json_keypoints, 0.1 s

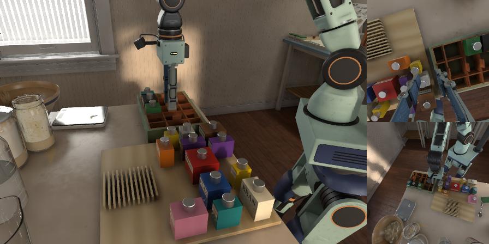R 502 92 163, 0 -1 -100, 50 -87 1, 41. Base. Camera 291 762 480, 21 -85 -49, -97 -25 2
{"arm": {"points": [501.4, 93.0, 282.9, 486.9, 118.6, 162.6, 517.1, 65.7, 163.2]}, "base": [0.0, 0.0, 0.000]}

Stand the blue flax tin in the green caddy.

{"arm": {"points": [461.6, 140.3, 282.9, 446.3, 166.7, 162.9, 476.6, 113.9, 162.9]}}
